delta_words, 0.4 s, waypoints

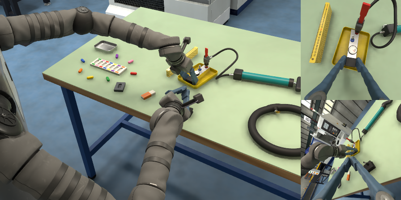R 55 771 993, 26 26 93, 60 71 -37, 0. L 97 890 1232, 33 87 37, 74 0 -67, 31. Camera 915, -5 63 78, 100 8 0

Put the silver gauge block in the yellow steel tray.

R right 0 tipaway 0 L right 0 tipaway 0 open 15
